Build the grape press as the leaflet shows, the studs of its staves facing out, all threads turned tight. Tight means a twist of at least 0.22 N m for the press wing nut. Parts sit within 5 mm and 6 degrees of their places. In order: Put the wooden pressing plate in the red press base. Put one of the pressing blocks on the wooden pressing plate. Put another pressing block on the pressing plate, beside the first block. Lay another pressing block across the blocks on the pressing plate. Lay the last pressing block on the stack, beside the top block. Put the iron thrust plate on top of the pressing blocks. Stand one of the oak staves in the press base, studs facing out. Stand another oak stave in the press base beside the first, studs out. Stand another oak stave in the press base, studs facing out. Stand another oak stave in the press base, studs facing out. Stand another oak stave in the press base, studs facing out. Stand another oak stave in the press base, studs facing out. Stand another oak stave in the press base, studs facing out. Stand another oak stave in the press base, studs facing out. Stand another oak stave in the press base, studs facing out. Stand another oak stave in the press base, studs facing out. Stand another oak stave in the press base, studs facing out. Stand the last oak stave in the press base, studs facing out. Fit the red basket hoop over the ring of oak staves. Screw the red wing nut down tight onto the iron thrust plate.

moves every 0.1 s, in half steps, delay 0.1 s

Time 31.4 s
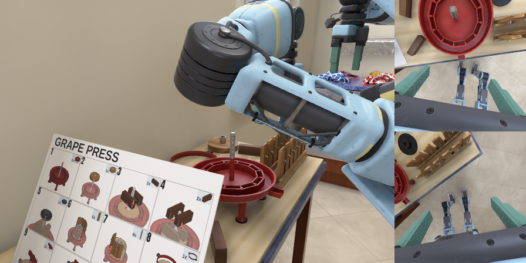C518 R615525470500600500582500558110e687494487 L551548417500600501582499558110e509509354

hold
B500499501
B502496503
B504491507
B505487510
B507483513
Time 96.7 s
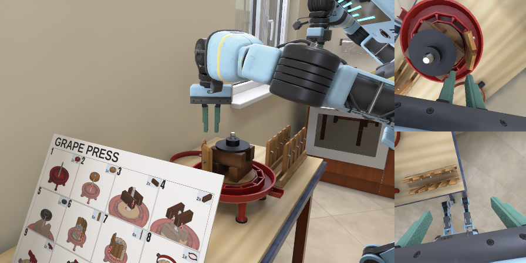C518 R610525519500600500555500583110e671494561 L513563441500600500401500513023e550516374

L589534567500524500500e496492531
L591534566500522500500e494496538
L589536567500522500500e492500548
L589536567500524500500e494500555
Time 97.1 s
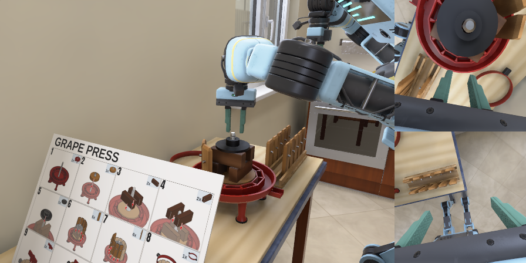C518 R610525519500600500555500583110e671494560 L533569456499600500404499529030e549514381

L589536567501524499500e496500564
L588536566501522499500
L578530558500520500500
L565524549500516500500
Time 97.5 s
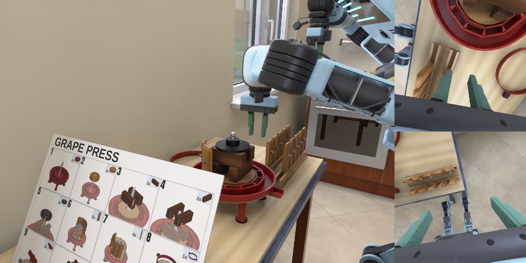C518 R610525519500600500555500583110e671494560 L553577471499600500411499546030e548515394

L545518534500512500500
L527512521501508499500
L514506509
L504502502
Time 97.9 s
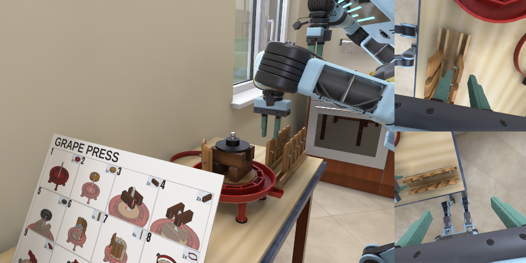C518 R610525519500600500555500583110e671494560 L563582479499600500416499554030e549516404

hold
hold
L497516500499500499500
L497534500499502499500e498508507
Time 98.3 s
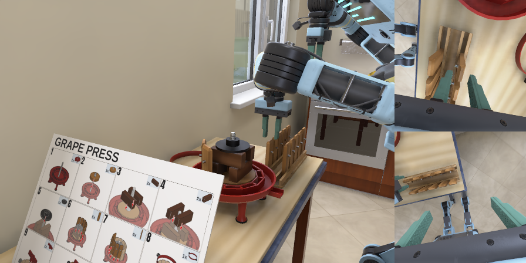C518 R610525519500600500555500583110e671494560 L564582479500600501416499555030e549516404

L497540500e497512506
L499534501500500500470
L500524500
hold
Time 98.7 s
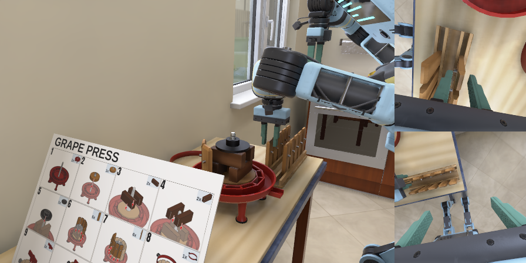C518 R610525519500600500555500583110e671494561 L563589479500600500417500555024e548519406

hold
L500488500
L500470500
L496438501500506500500
